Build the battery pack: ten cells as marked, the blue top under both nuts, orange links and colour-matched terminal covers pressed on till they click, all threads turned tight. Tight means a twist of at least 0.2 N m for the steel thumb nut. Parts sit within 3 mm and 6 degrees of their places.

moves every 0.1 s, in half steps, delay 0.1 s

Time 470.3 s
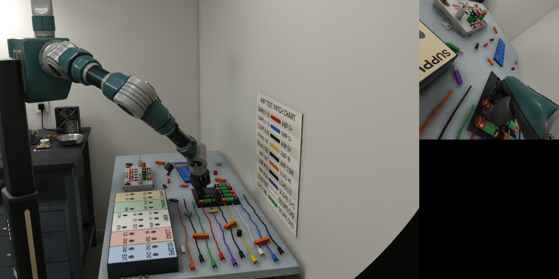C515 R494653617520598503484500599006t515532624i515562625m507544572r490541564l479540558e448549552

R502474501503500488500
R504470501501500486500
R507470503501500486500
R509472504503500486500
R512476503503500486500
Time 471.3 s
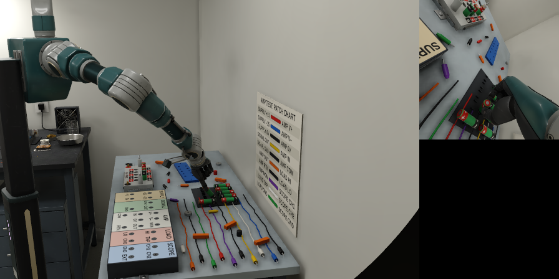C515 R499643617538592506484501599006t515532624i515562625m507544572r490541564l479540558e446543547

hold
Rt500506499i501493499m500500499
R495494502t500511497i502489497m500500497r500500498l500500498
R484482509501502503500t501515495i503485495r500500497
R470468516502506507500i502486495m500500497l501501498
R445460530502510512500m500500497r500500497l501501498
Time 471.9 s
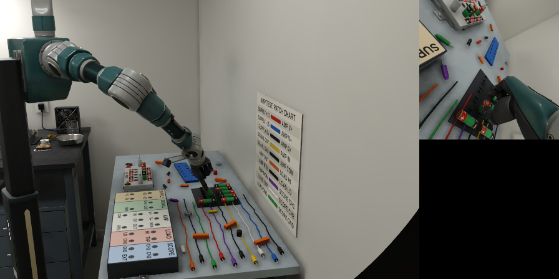C515 R498642618537593506485500599005t515533624i516561625m507544570r490541562l478540556e446542546

R426458542502512516500m500500497l500501498
R417460547501514520500m500500497r500501497l500500498
R420464544501514520500
R420466544503514520500t501514496m500500497r500501498l500501498
R413468545503514520500
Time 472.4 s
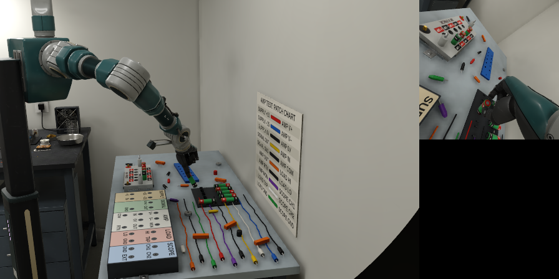C515 R481633627525597504495497600004t515533624i515561625m507544565r490541558l479541553e445535544

R408464548503516520500m500501498r500501498l500501498
R405464551502516522500
R405464551502518522500e508502507
R405466551504518523500
R406466549504516523500
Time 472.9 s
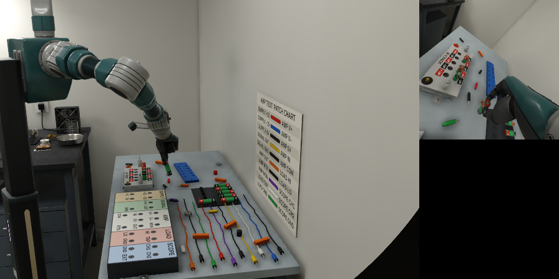C515 R458624640507600505510495599005t515533624i515561625m507545563r490542556l478542551e445535544

R404472548503516525500
R406486549503518525500
R411512546505518526500
R427540538504516523500
R455562521504512517500
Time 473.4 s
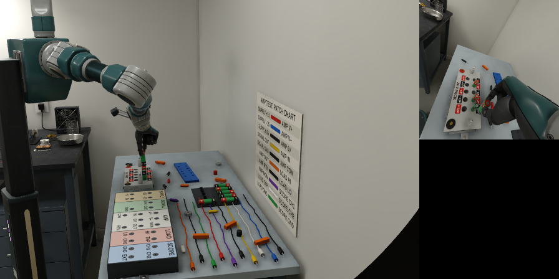C515 R434620653486599509526495596005t515533624i515561625m507545563r490542556l478542551e449542551

R481566505503508510500
R494554498502504505500
R496534499501502503500
R497514501
hold
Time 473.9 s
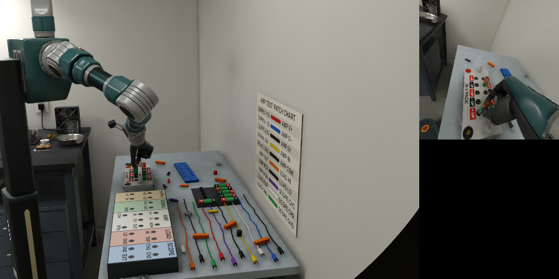C515 R428634656478597513533495594005t515533624i515561625m507545563r490542556l478542551e449553555

hold
hold
R498502499
R498506499501500498500
R498508499
R498508499
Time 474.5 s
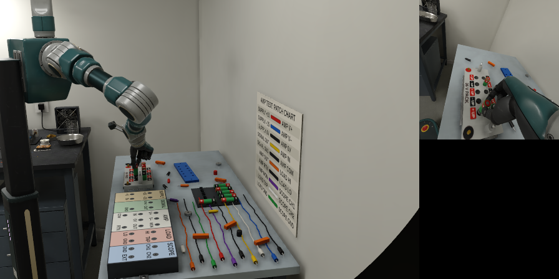C515 R428635656478597513533495594005t515533624i515561625m507545563r490542556l478542551e449554555

R496508500
R496508500
R497510501
R498510499
R497510501
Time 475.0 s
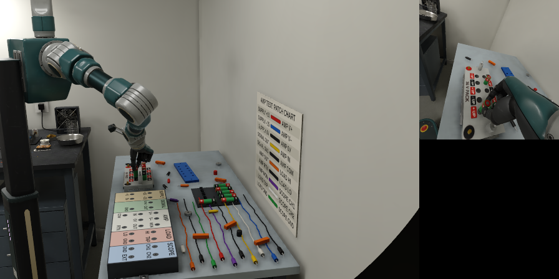C515 R428638656478597513533495594005t515533624i515561625m507545563r490542556l478542551e448555555

R497510501
R496512500
R496512499499502497500
R498510499
R497510501500500500500
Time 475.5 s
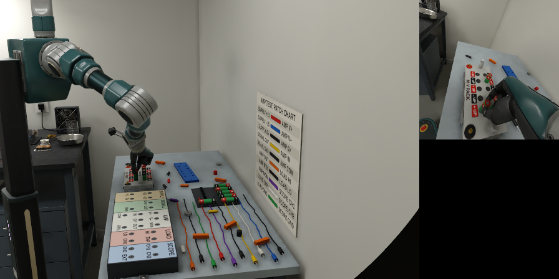C515 R428641656479597513533495594005t515533624i515561625m507545563r490542556l478542551e448557556

R497508501
R497506501
R498504499
hold
R496502499
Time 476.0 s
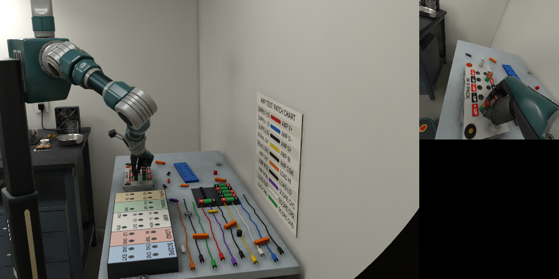C515 R428643656479597513533495594005t515533624i515561625m507545563r490542556l478542551e448558556

R497500501
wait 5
Rt501509497i501491497
Rt500502500i500498500
Rt500499500i500501500
R496498499500498500500t500499500i500501500
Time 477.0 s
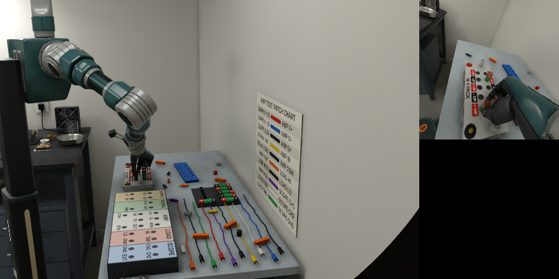C515 R428643656479597513533495594006t515532624i515561625m507545563r490542556l478542551e448558557

Rt500498500i500502500
R497496501t500498500i500502500
R497480501499500497500
R504462500498498495500t500498500m500500502r500499502l500499501
R535456499498492488500m500500504r500497503l501497503
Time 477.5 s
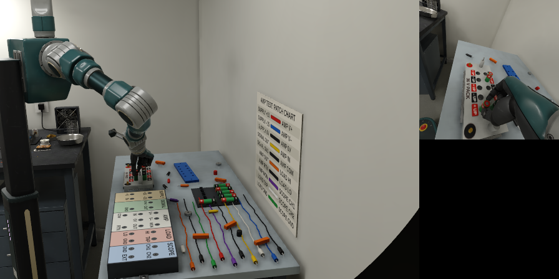C515 R428641656479597512533495594010t515529625i515564625m507545563r490542556l478542551e448557556

R566464496497486481500m500499504r500499506l500499504
R588482494496482477500i500501500m499499507r500499504l500499503
R594500492496482477500m499500504r500500503l500499505
R596512491498484478500m500501504r500500502
R594516492498484478500m500500502r500500502l501500504
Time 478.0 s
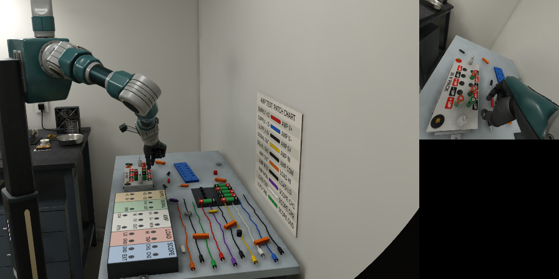C515 R446635654493600508520494598012t515528624i515566626m506544570r490540562l478539556e452547556

R592518491498482478500m500500502r500500502
R591518493498482478500m500500502r500500502
R594518492496484477500m500500502r500500502
R591518493496484477500e534462554
R587518491497484480500
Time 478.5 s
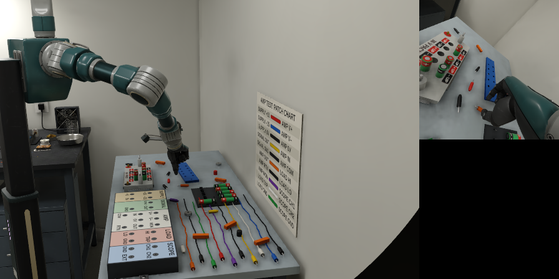C515 R472639651512599505504494600012t515528624i515566626m506544573r490540565l479539560e457541561

R587516491497484480500
R591518488496484477500e532462583
R591518488496484477500e518490563
R578522488497486481500e510514545
R566520490498488484500e505522532
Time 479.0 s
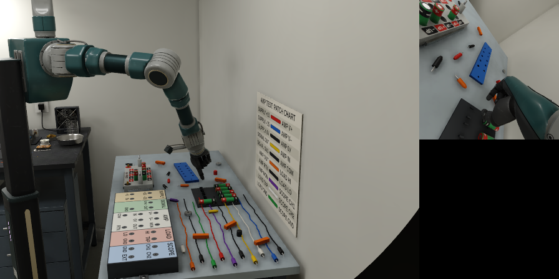C515 R498644649530595506488497599012t515528624i515566626m506544574r490540566l479539560e466531581

R543522494496492488500e502532518
R525518497499494491500e499526513
R507514498500498496500e499518508
Re500512504
R496500500
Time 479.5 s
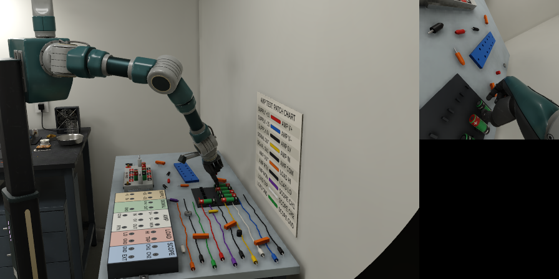C515 R509648647538592507481500598012t515528624i515566626m506544574r490540566l479539560e466536585

hold
hold
R498504499
R498510499
R496514500
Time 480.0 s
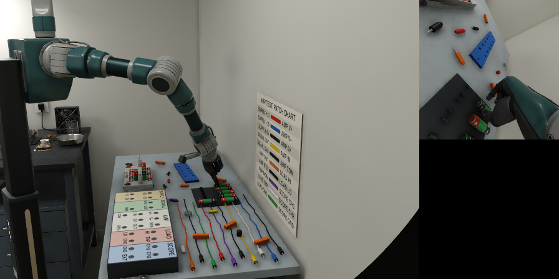C515 R509649647538592507482500598012t515528624i515566626m506544574r490540566l479539560e466537585

R497516501e497522503
R496516499e496522500
R496512499e497520501
R497506501e497512501
hold
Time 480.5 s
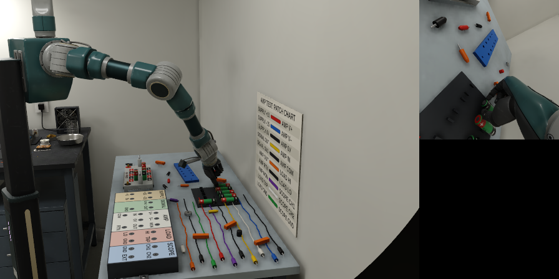C515 R509653647538592507482500598012t515528624i515566626m506544574r490540566l479539560e465541585

hold
Rt501502500i500498500
Rt501505500i500495500
Ri500495500
Rt501506500i500499500
Rt501501499i500497499
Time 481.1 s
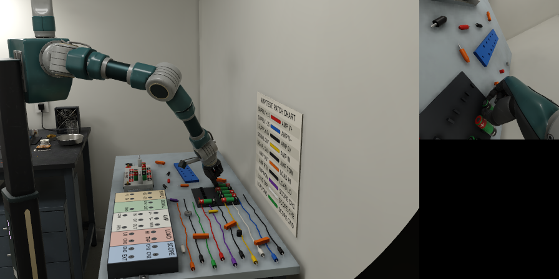C515 R509653647538592507482501598008t514531625i515564626m506544574r490540566l479539560e465542585

Rt501502499i500495499r500500499l500500499
Rm500500499
R498498499498502499500m500500498r500500498l500500498
R498496499
R498492499
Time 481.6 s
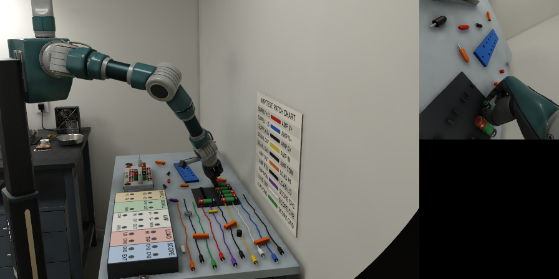C515 R509654647538592506482501598007t515532624i515563626m506544573r491540565l479540559e465542585

R498486499e500494496
R501478503e500492494
R503472503e502490494
R507470503e503482499
R512468503e503486499
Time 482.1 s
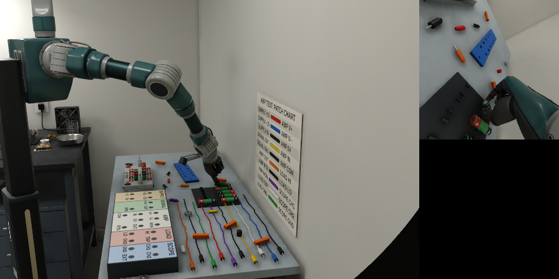C515 R510650647538592506482501598007t515531624i515562626m506544572r491540564l479539558e465540583

R513472505e503488503
R514478503
R512482503
R507486503
R503492503
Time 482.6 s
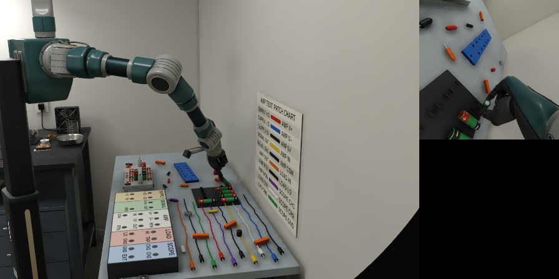C515 R514644648538592506482501598007t515531624i515562626m506544572r491540564l479539558e466535584

hold
hold
hold
Rt500505499i501496499m500500499e499510497
R496496500t500507498i501494498m500500498r499501498l500500498
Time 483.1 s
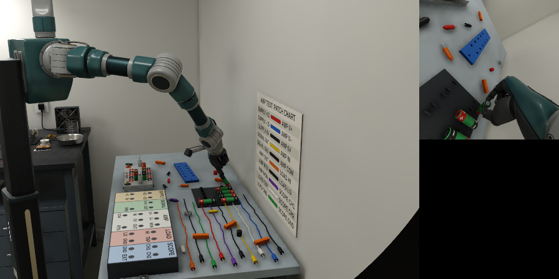C515 R515643648538592506482501598007t515531624i515562626m506544572r491540564l479539558e466535584

R489480500501502503500m500500497
R479460509502508505500t501507498i501494498m500500497r500500497l500500498
R452452524505518509500m500500497r500500497l501501498
R423456538506524513500m500500497l501501498
R405466544507528516500r500501498l500501498
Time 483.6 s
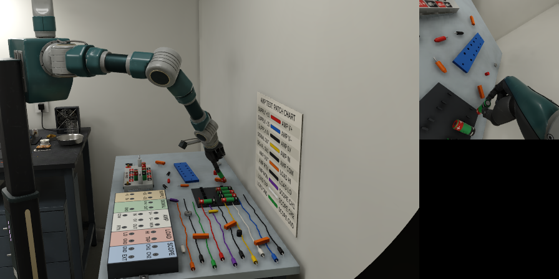C515 R508636651534594505491498600005t515532624i516561625m507544568r490540560l479540555e466530581

R402472547509530516500t500508498i501492498m500500498l500501498
R400478546509530516500t500510498i501491498m500500498r500501498
R402478547509530516500t501511497i502489497m500501497l500501498
R402480547509530516500t501512496i501488496r500501498e493538486
R402480547509530516500t502513496i502486495e497536503
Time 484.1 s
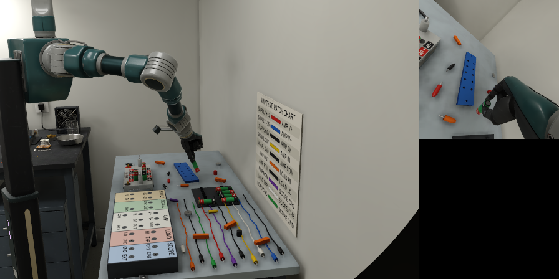C515 R483629664521598505519491598005t515533624i516561626m507545564r490542557l478542552e463533573

R402480547509530516500t502514496r500501499e500532515
R402480547509530516500e503532525
R400480546509530516500
R401480545509530516500
R401482545509530516500
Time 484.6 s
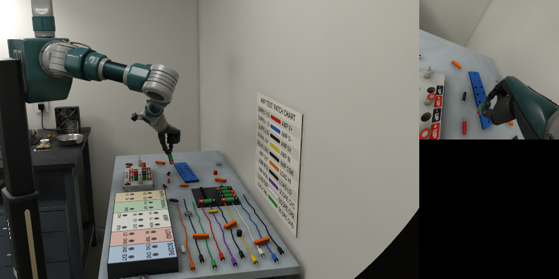C515 R457625677508599509546488588005t515533624i516561625m507545563r490543556l478542551e464542578

R403486545509532516500e500548566
R403498545509532516500e497552574
R410512544509530514500
R432536531508526512500t501512496i501489496
R459552516505520509500t501511497i501490497m500500499
